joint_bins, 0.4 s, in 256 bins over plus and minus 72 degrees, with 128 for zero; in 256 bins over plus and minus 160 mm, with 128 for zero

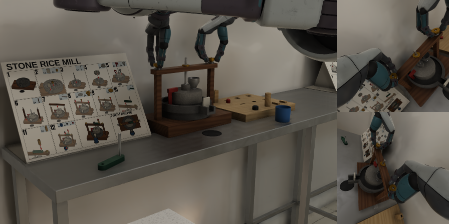R joints 118 52 -87 106 88 -56 5, 738 -130 239, 0 0 -100, 64 77 0, 19, tips 21 39 153, 34 79 155, 9 78 154. L joints 124 50 -94 114 65 -65 52, 736 122 243, 1 2 -100, -95 32 -1, 19, tips 22 -39 153, 34 -78 154, 8 -78 154. Torso joints 433. Base. Camera -373 957 419, 76 -60 -25, -62 -78 0

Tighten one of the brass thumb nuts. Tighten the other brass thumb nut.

131 125 124 139 90 109 202 9 128 128 128 128 128 128 128 128 128 124 129 133 115 170 142 49 9 128 128 128 128 128 128 128 128 128 129 128 128 128
